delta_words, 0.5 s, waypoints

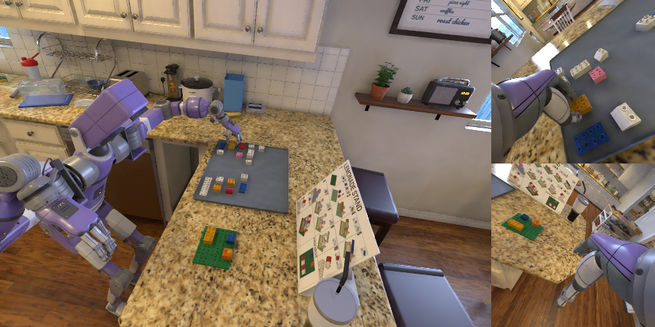R -336 537 383, 0 100 0, 96 0 -28, 96, tips 15 -12 123, 21 106 124, 4 106 125, -13 107 122. L -18 747 1235, 0 100 0, -99 0 16, 25, tips 15 -26 124, 23 -66 125, 6 -66 125, -10 -42 57. Base. Camera 782, 5 58 81, 100 -8 0

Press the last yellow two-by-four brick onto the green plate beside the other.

R right 0 L left 6 up 38 near 73 close 15t504463484i498521493m499517493r500499498 B500500500
